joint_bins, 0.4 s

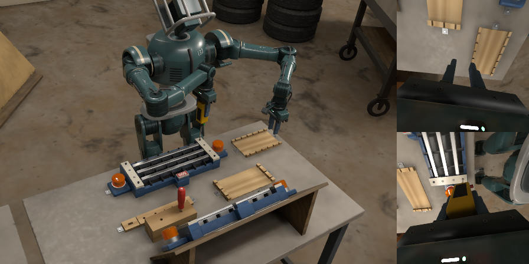R joints 92 11 -85 125 -85 94 16, 254 10 228, 0 -1 -100, -99 -13 0, 42. L joints 90 55 -92 103 89 -88 -48, 459 262 183, 0 0 -100, -99 10 0, 30. Torso joints 486. Base. Camera 1508 -858 1296, -65 44 -61, 52 85 7

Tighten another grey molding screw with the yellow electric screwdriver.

131 128 133 128 133 131 111 74 128 128 128 129 128 128 129 70 128 128 128 128
